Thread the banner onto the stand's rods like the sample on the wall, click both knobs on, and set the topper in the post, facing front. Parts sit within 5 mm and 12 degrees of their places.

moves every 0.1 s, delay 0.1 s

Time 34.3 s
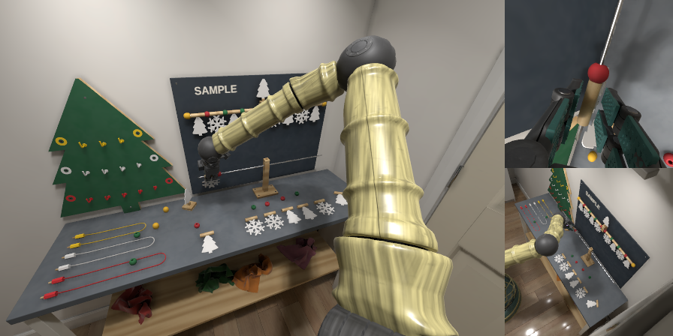C530 R455616436481580557525560424027e562506371 E459531

hold
hold
hold
hold
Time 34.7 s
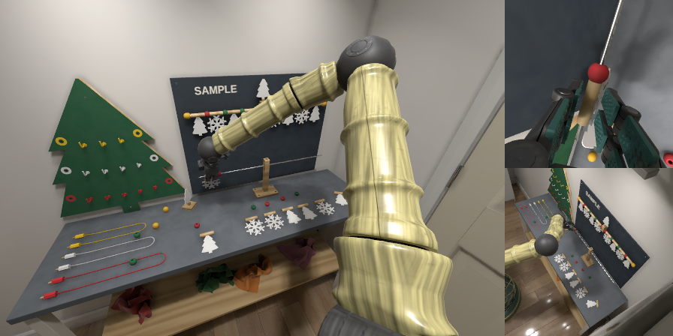C530 R455616436481580557525560424027e562506371 E459531

hold
hold
hold
hold
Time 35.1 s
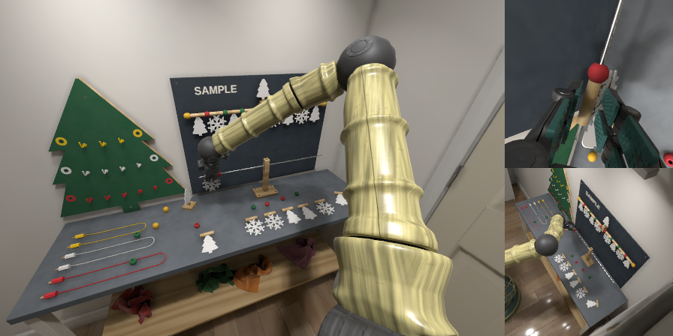C530 R455616436481580557525560424027e562506371 E459531

hold
hold
hold
hold
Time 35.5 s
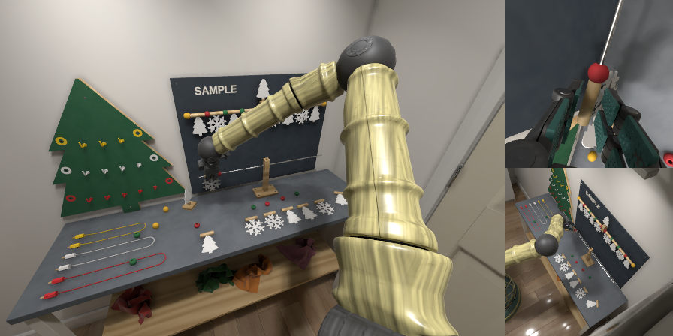C530 R455616436481580557525560424027e562506371 E459531

hold
hold
hold
hold
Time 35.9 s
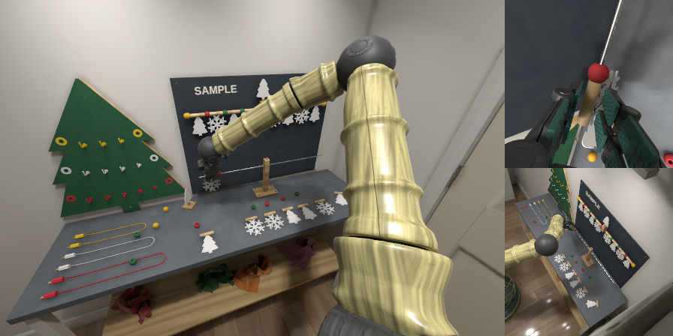C530 R455616436481580557525560424027e562506371 E459531

hold
hold
hold
hold
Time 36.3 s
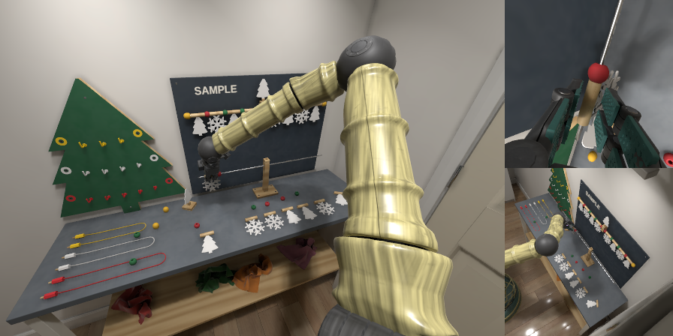C530 R455616436481580557525560424027e562506371 E459531

hold
R500496497
R499493493500499499513
R494493487502497497500
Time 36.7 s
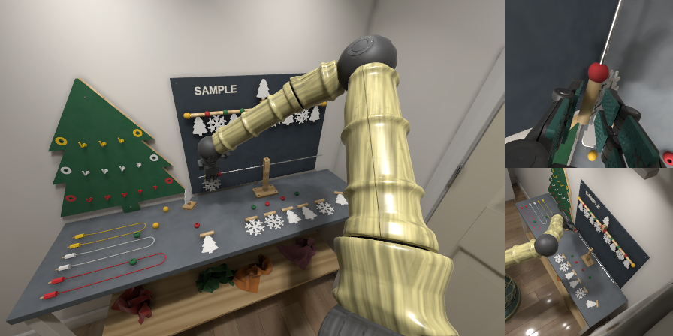C530 R455615434481580557526560424028e562505370 E459531

R487495482504494494500e484489496
R476501477506490490500e467487496
R467507474508487487500e450485495
R462511472509486485500e439486494
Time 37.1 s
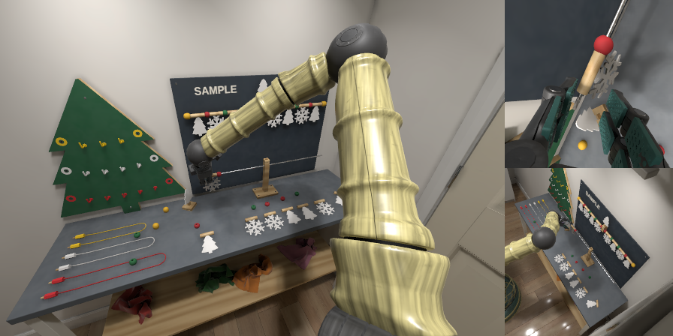C530 R445615425484577562544562435040e548500368 E459531

R461514472509485484500e435489492
R460515474509485484500e434493490
R460515475509485484500e435497488
R460515474509485484500e436499485
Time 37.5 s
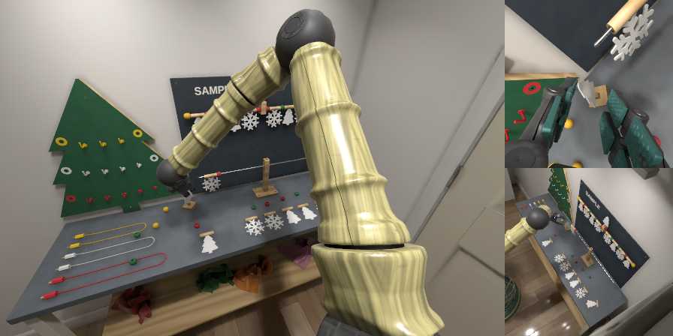C530 R427622414488572569572554456040e519496364 E459531

R460516473509485485500e437501483
R460515474509484485500e438503480
R460515474509484484500e439505477
R459516474510484484500e440508475
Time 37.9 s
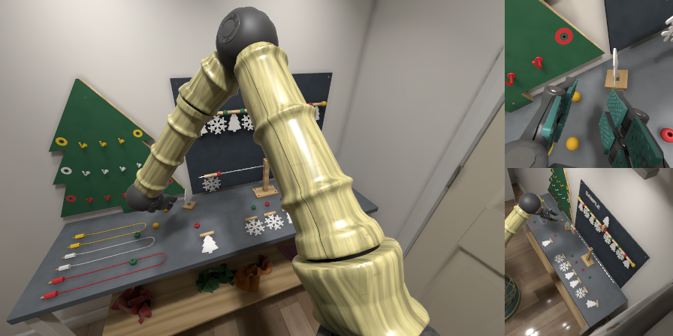C530 R409629403488565575591538482040e491498356 E459531

R459516473510484484500e442511472
R459517473509485484500e445513471
R460518475509485485500e448516471
R466521480508486487500e455518476
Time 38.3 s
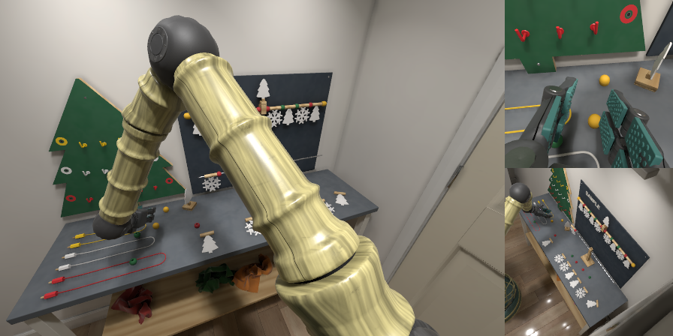C530 R391637392484557581599515509040e466504344 E459531

R474523486507489489500e464520483
R484522494505493493500e475519491
R491520499502495496500e484517498
R496515501501497498500e492512502
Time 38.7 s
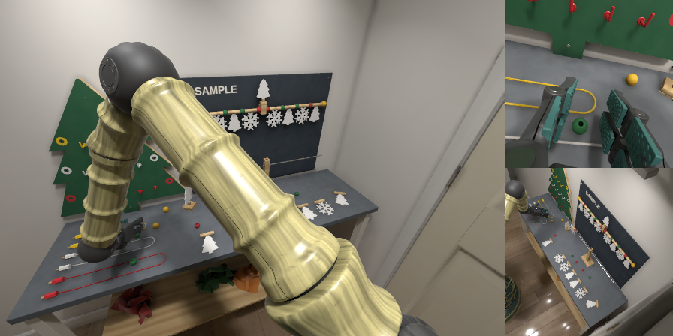C530 R383646389481553583598501521040e453512339 E459531

R499509502
R500504501
R500501500500500500500
hold
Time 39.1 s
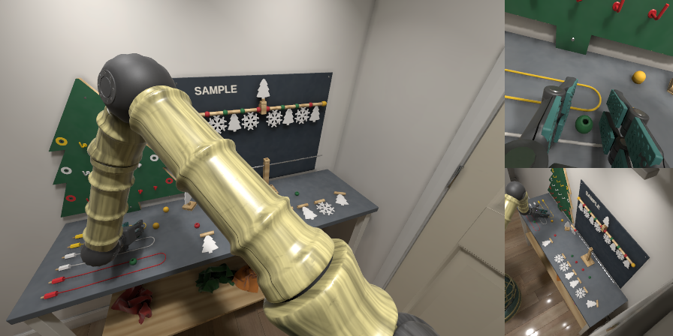C530 R382649389481553583597500522040e452514340 E459531

hold
hold
hold
R501499500
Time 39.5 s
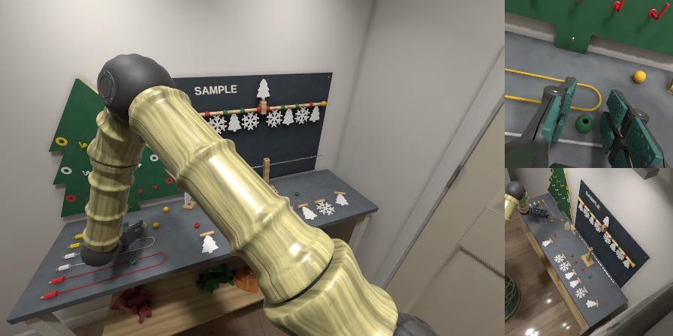C530 R382649389481553583598500522040e452514340 E459531

hold
hold
R500500500
hold
